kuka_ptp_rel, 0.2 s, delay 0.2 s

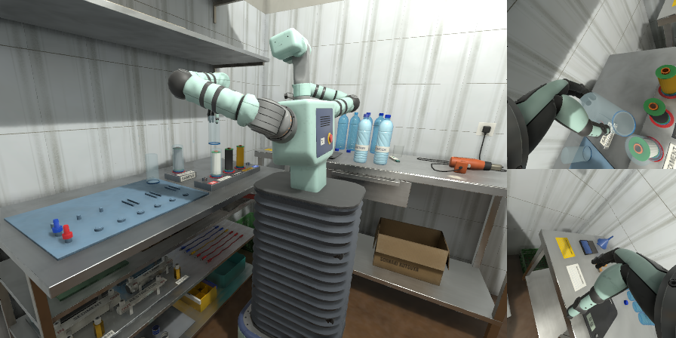R joints 110 139 -80 135 -140 118 -145, 270 -506 313, 0 0 -100, 50 -87 1, 81, tips 13 -10 103, 18 89 104, 3 90 105. L joints 108 45 -70 103 104 -88 85, 488 -20 302, 0 0 -100, -89 45 0, 50, tips 13 -7 105, 20 -70 106, 5 -70 105. Torso joints 254. Base. Camera -303 924 393, 49 -83 -26, -86 -52 3

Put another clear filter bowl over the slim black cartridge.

R: PTP_REL {A1 -0.05, A2 -0.15, A3 0.15, A4 0.08, A5 -0.05, A6 0.20, A7 0.08}
L: PTP_REL {A1 1.28, A2 -3.40, A3 -1.23, A4 -0.06, A5 -1.29, A6 0.03, A7 4.53}
L: GRIP(35.6)
